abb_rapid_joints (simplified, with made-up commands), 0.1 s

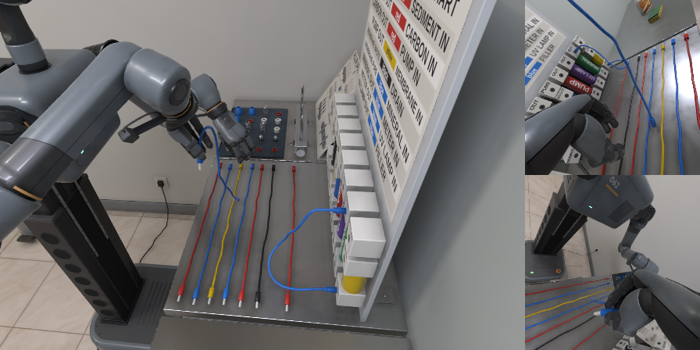R joints 63 80 -29 121 128 -84 -68, 459 -148 378, 35 7 -93, -55 82 -15, 5, tips 15 36 123, 24 56 125, 6 58 125, -13 48 120. L joints 14 29 -28 135 23 -92 2, 482 112 168, 14 18 -97, -73 68 2, 29, tips 17 -24 124, 26 -69 125, 6 -70 125, -15 -70 121. Torso joints 769. Base. Camera 666 -666 791, -10 74 -67, 99 11 -3
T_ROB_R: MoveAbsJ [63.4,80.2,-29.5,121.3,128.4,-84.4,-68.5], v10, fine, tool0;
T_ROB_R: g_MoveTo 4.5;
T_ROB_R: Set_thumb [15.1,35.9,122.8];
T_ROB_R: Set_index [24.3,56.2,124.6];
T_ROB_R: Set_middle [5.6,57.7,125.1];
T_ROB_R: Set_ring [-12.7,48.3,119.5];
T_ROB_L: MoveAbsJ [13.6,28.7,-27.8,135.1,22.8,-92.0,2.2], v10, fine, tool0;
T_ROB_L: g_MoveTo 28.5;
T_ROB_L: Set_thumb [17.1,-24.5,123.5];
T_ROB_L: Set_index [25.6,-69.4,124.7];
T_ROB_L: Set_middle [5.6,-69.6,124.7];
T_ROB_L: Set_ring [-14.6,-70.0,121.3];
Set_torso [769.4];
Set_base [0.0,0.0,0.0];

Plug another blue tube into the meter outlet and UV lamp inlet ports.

T_ROB_R: MoveAbsJ [63.5,80.3,-29.3,121.1,128.5,-84.6,-68.5], v10, fine, tool0;
T_ROB_R: g_MoveTo 0.0;
T_ROB_R: Set_thumb [19.1,54.9,115.7];
T_ROB_R: Set_index [23.4,44.0,119.6];
T_ROB_R: Set_middle [5.6,51.5,121.4];
T_ROB_R: Set_ring [-12.2,48.1,119.4];
T_ROB_L: MoveAbsJ [13.0,33.5,-24.2,135.1,35.4,-88.0,-13.2], v200, fine, tool0;
T_ROB_L: g_MoveTo 28.1;
T_ROB_L: Set_thumb [17.2,-24.3,123.7];
T_ROB_L: Set_index [25.9,-69.3,124.7];
T_ROB_L: Set_middle [5.6,-69.5,124.7];
T_ROB_L: Set_ring [-14.9,-69.8,121.3];
